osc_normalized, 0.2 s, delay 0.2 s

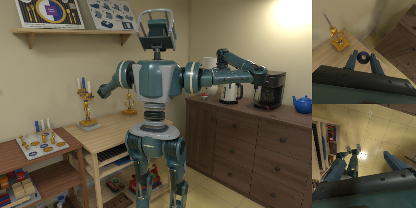R 299 -335 409, 0 0 -100, 0 -100 0, 110. L 530 362 331, 70 8 -71, 10 -99 0, 37. Base. Camera -1115 -454 696, 89 36 -28, 37 -93 -2

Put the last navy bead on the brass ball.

[0.000, 0.000, 0.000, 0.000, 0.000, 0.000, -1.00, 0.116, 0.255, 0.001, 0.000, 0.000, 0.000, 0.54, 0.000, 0.000, 0.000]
